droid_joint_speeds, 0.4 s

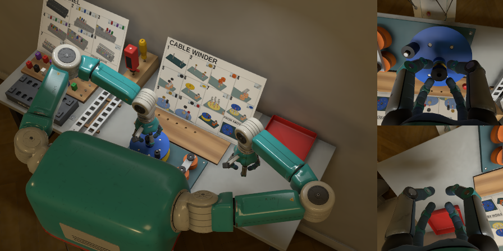R joints 60 84 -52 133 96 -89 46, 332 -319 185, 0 -1 -100, 95 30 -1, 30, tips 0 -22 123, 22 0 123, 0 22 123, -22 0 123. L joints 94 34 -90 110 -88 73 -133, 358 49 120, -1 0 -100, -68 73 1, 37, tips 0 25 123, 25 0 123, 0 -25 123, -25 0 122. Torso joints 447. Base. Camera -544 -460 1675, 53 21 -82, 37 -93 1

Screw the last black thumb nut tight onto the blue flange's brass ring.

[-0.01, 0.00, -0.01, 0.00, -0.01, 0.00, 0.00, 0.76, 0.000, 0.000, 0.000, 0.000, 0.000, 0.000, 0.000, 0.000, 0.000, 0.000, 0.000, 0.000, 0.00, -0.01, -0.02, 0.01, -0.01, -0.01, 2.25, 0.70, 0.000, 0.003, 0.002, 0.000, 0.000, 0.000, 0.000, 0.000, 0.000, -0.002, 0.000, 0.003, 0.004, 0.000, 0.000, 0.000]
